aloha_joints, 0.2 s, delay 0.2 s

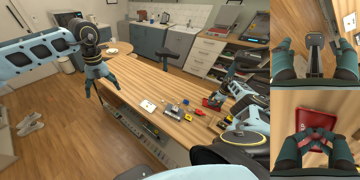R joints 33 71 -37 28 -96 75 -11, 314 -736 19, 0 0 -100, -78 63 0, 7, tips 18 -12 131, 19 12 131, -19 7 129, -19 -6 129. L joints 110 14 -90 82 -71 97 -20, 457 -2 312, 0 0 -100, 0 -100 0, 112, tips 19 66 131, 19 -66 131, -19 -66 131, -19 66 131. Torso joints 705. Base. Camera 129 -31 607, 66 -25 -71, -35 -94 0
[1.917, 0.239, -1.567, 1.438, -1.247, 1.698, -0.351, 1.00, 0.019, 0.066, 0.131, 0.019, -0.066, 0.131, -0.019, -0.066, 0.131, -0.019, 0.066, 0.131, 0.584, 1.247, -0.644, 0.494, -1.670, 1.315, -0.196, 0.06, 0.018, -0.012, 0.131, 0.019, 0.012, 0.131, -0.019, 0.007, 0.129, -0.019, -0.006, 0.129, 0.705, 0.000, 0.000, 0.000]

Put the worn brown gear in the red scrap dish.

[1.918, 0.238, -1.567, 1.437, -1.247, 1.698, -0.351, 1.00, 0.019, 0.066, 0.131, 0.019, -0.066, 0.131, -0.019, -0.066, 0.131, -0.019, 0.066, 0.131, 0.587, 1.245, -0.644, 0.489, -1.671, 1.315, -0.198, 0.13, 0.018, -0.016, 0.131, 0.019, 0.016, 0.131, -0.019, 0.012, 0.129, -0.019, -0.010, 0.129, 0.705, 0.000, 0.000, 0.000]
